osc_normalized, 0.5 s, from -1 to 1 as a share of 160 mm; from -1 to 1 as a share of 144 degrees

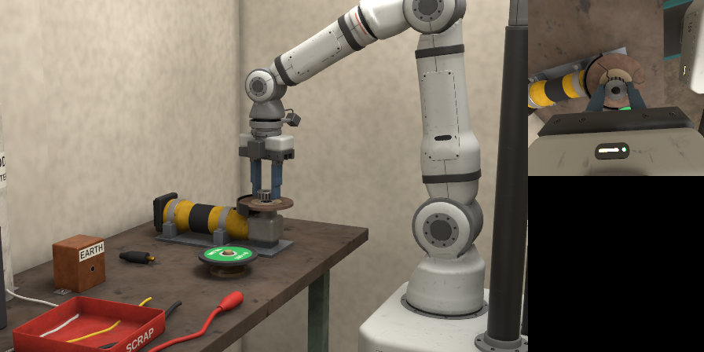R 442 8 966, 0 0 -100, -99 16 0, 39. Camera -270 1374 1313, 46 -87 -20, -89 -47 0

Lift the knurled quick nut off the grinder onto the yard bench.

[-0.001, 0.000, 0.002, 0.000, 0.000, 0.436, 1.00]
